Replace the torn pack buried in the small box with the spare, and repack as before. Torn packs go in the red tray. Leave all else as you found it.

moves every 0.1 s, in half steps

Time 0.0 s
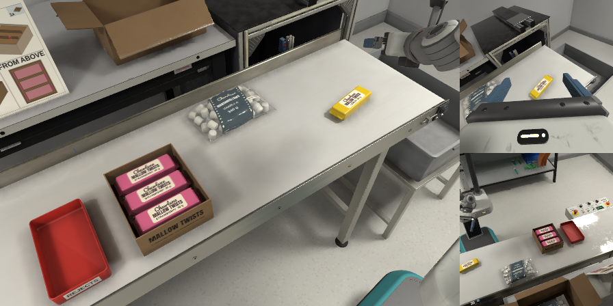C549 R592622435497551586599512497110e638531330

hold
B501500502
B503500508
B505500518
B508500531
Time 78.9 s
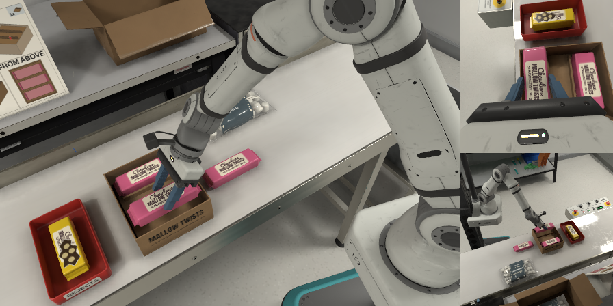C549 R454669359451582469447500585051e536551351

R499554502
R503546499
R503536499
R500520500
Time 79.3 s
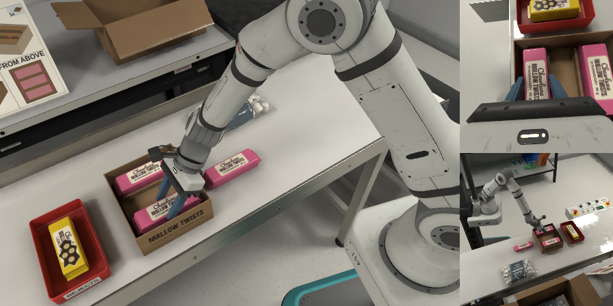C549 R453679359451582469447500585051e531555353

R500510500500500500514
R500502500500500500506
hold
hold
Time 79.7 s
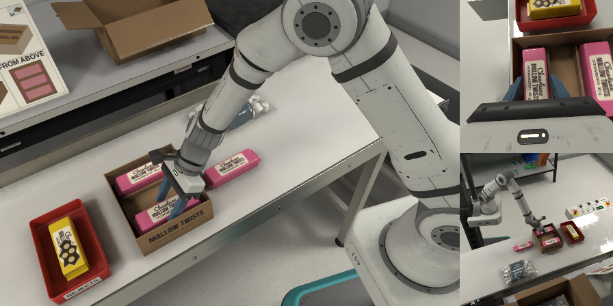C549 R453680359451582469447500585057e530556354

hold
hold
R500478500
R503454503
R517434516498500504500
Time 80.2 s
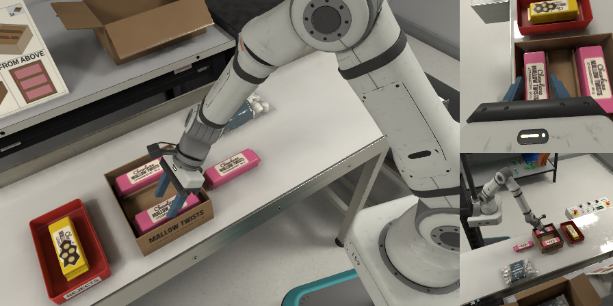C549 R454674360451582469447500585057e532554353

R533436533498500505500
R553456553494500508500
R566480567492500512509
R573496575492500514500
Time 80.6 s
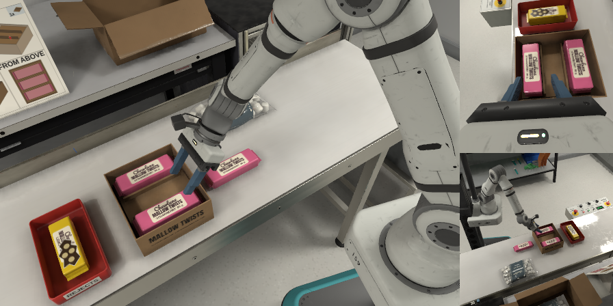C549 R465667371445577466447500585065e543549356

R573500575492500514500
R574502573492500512500
R573504575492500512500
R573508575492500512500
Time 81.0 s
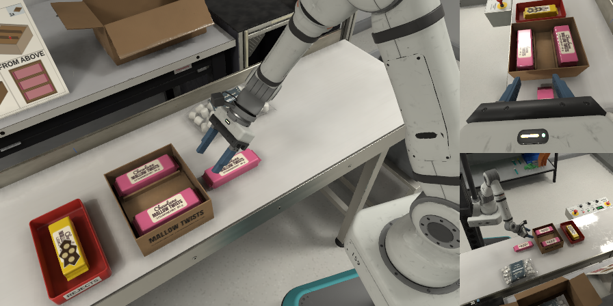C549 R481667387439569462447500585066e550550367

R574514573492500512500
R568524568492500512500
R559534560493500510500
R538540542495500506500
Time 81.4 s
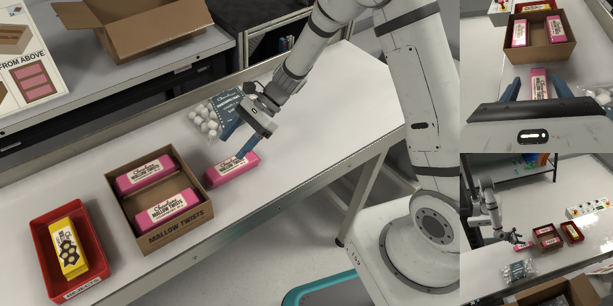C549 R493672399434563459447500585066e556556381

R521536521
R506522505
R502508501
hold
hold
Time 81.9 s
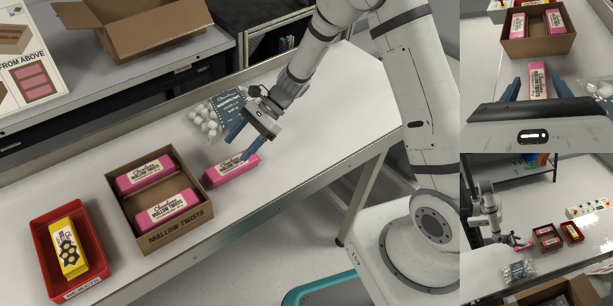C549 R496677402433562458447500585066e557560386

hold
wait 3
R490516493
R481534489
R477548487
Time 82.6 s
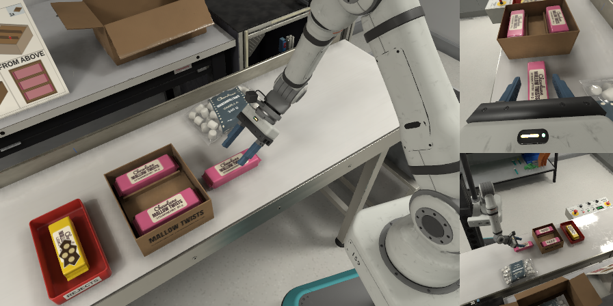C549 R493681400433562458447500585066e554562387

R483552490
R490546493
R495536498
R500520500
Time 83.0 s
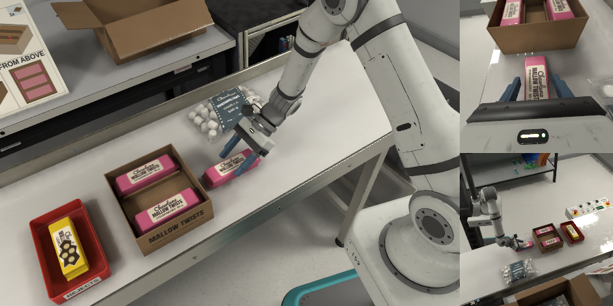C549 R491689399433562458447500585066e550568391

R502510501
hold
hold
R500498500500500500481
hold
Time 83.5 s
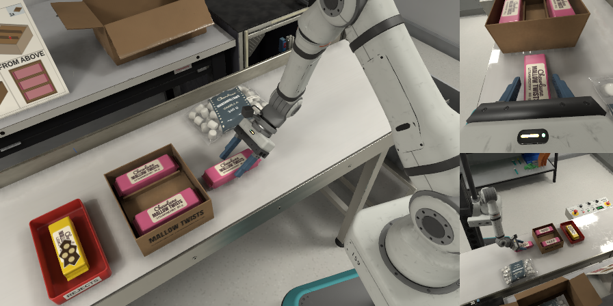C549 R491691399433562458447500585066e549569392

hold
hold
hold
hold
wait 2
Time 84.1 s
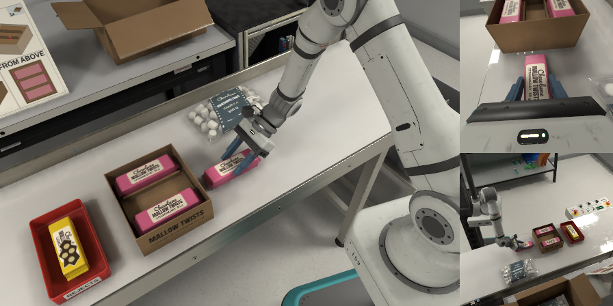C549 R491690399433562458447500585051e549569392

R500476500
R498450499
R496420498
R492404494
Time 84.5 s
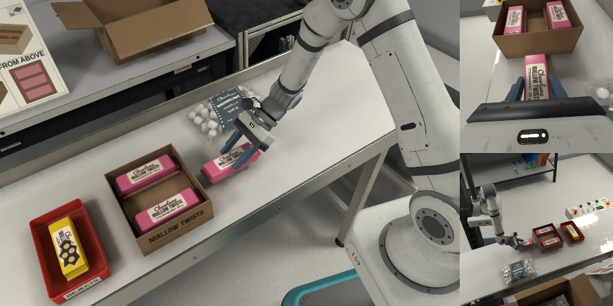C549 R491684399433562458447500585051e552563387

R474398486
R454406475
R432430462
R415452455
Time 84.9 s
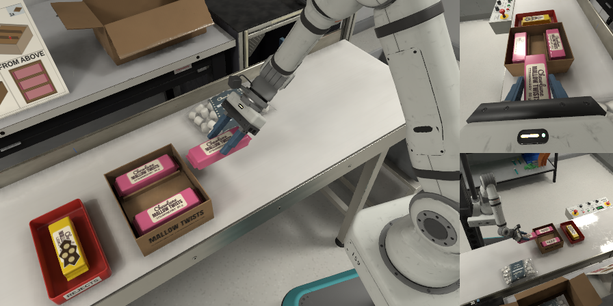C549 R482663394434562458447500585051e554552374

R407474449
R403486447
R401496446
R401500446
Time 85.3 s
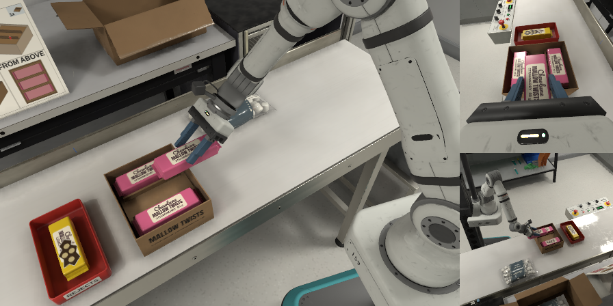C549 R463659383434562458447500585051e545552367

R407508449
R415516455
R440526468
R466530482
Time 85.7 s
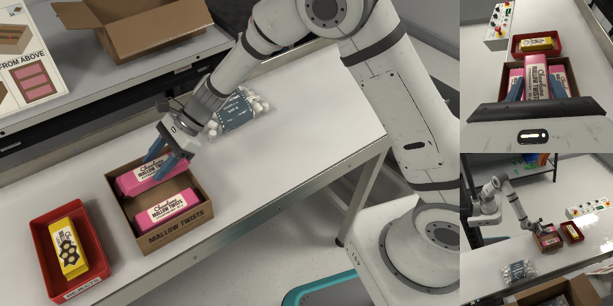C549 R445662374434562458447500585051e535556363

R487522494
hold
hold
hold
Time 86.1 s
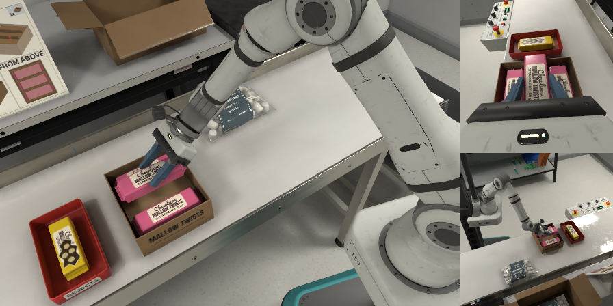C549 R444665373433561458447500585051e533558363

hold
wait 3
R503518499
R503540497
R501556498
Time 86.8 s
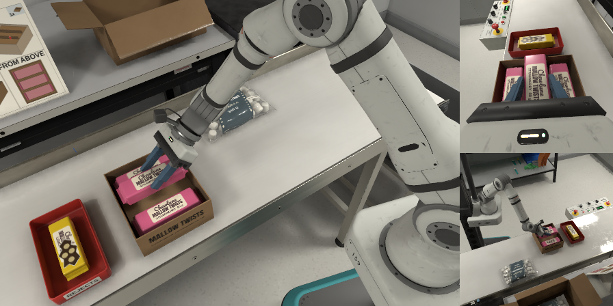C549 R444669373433561458447500585051e531560365

R501556498
R503548499
R502536501
R500520500
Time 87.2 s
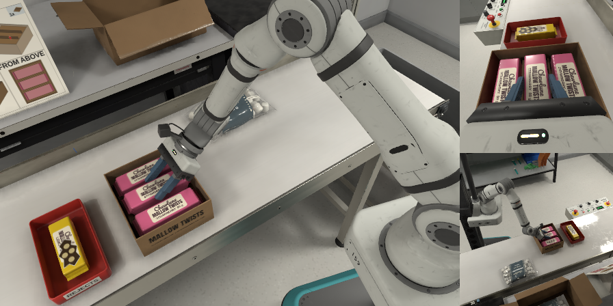C549 R444679373433561458447500585051e527566368

R500510500500500500514
R500502500500500500506
hold
hold
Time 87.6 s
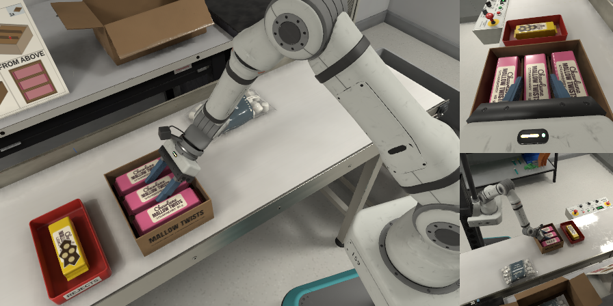C549 R444680373433561458447500585057e526567368

hold
hold
R500476500
R503450499
R509422500
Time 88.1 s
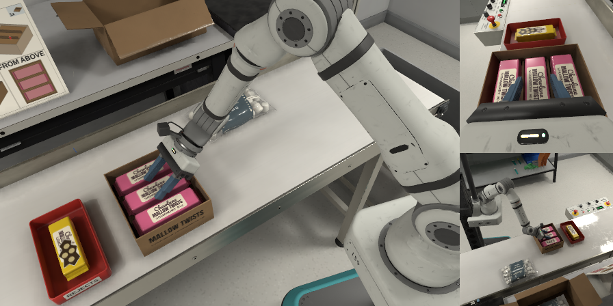C549 R444676373433561458447500585057e528564367

R521410498
R548418496499500502500
R577434491499500502540
R597452489497500501540
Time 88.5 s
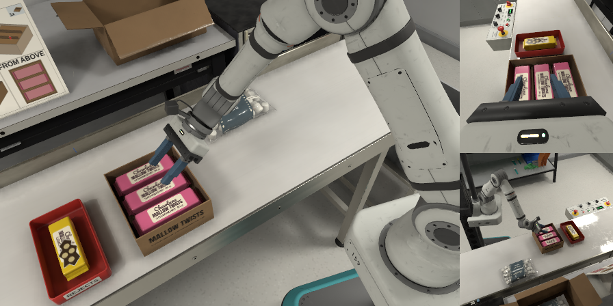C549 R454659372433561458447500585057e540552361

R604462488497500503540
R607470487498500504540
R605470486498500504540
R602470487497498501534
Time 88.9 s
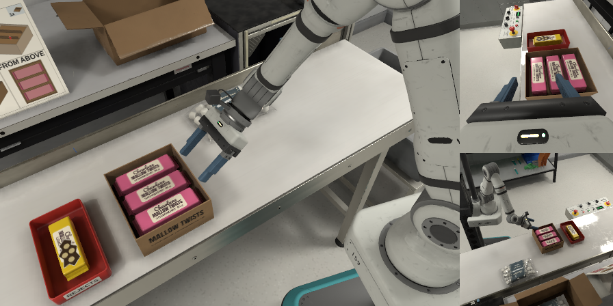C549 R475652369431559458448500585085e555543357

R595472488497498501500
R574478492
R551486495
R526494496
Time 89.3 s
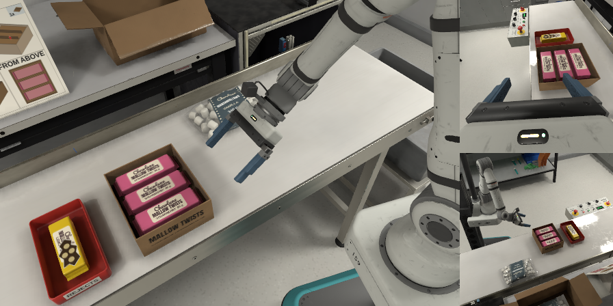C549 R490648368431558457447500585110e566538352

hold
hold
hold
R500500500499500502500
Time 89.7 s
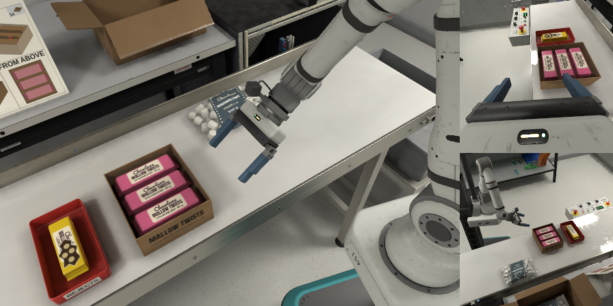C549 R492647368431558457447500585110e567537352

hold
hold
hold
hold
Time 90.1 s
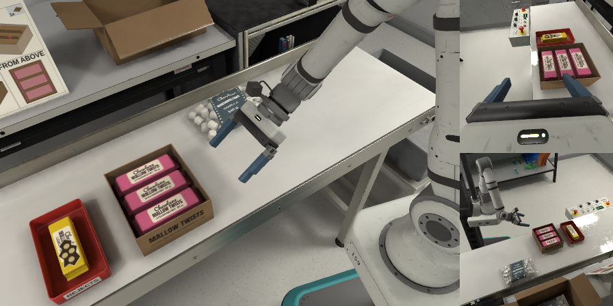C549 R492647368430557457447500585110e567538352

hold
hold
hold
hold
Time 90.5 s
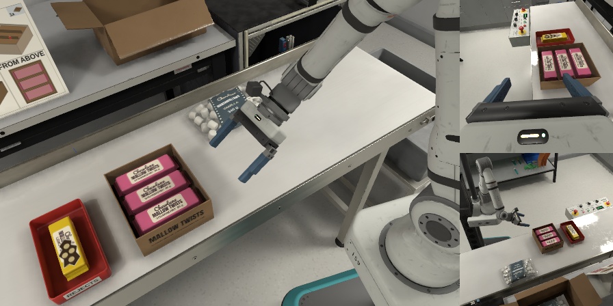C549 R492647368430557457447500585110e567538352

done
